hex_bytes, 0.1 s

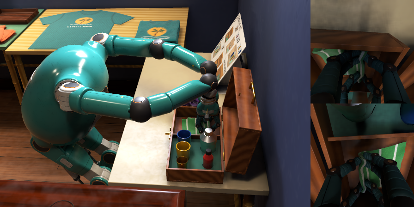R 165 989 1192, 0 100 -6, -99 1 13, 4, tips 0 -11 144, 12 10 145, -12 9 146. L 177 992 1278, -1 98 -20, 99 -1 -11, 3, tips 0 9 143, 12 -12 145, -12 -11 145. Base. Camera 1825, -3 57 82, 100 6 0

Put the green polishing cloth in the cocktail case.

800800800800800800CBE800800800800800800800800800800800800800800800C9680081F7FF800800800800800800800800800
